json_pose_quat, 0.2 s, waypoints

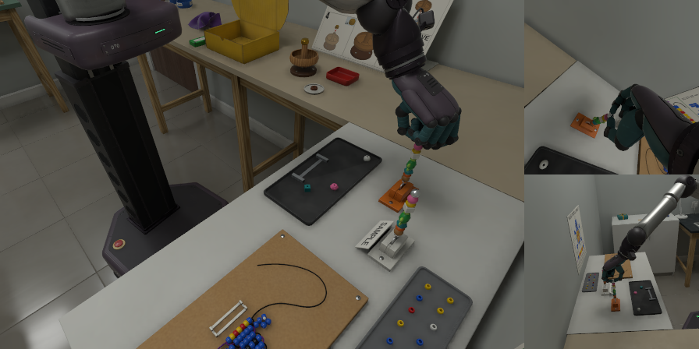R 776 145 136, 0 0 -100, 99 -15 0, 1, tips 17 35 106, 19 56 108, 6 44 70, -10 41 62, -21 40 56. Camera 842 -355 477, -48 55 -68, 78 63 -4
{"arm": {"position": [0.776, 0.145, 0.136], "rotation": [0.002, -0.757, -0.653, 0.000], "gripper": 0.001, "thumb": [0.017, 0.035, 0.106], "index": [0.019, 0.056, 0.108], "middle": [0.006, 0.044, 0.070], "ring": [-0.010, 0.041, 0.062], "little": [-0.021, 0.040, 0.056]}}

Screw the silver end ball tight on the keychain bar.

{"arm": {"position": [0.776, 0.146, 0.136], "gripper": 0.000, "thumb": [0.019, 0.034, 0.106], "index": [0.018, 0.058, 0.108]}}
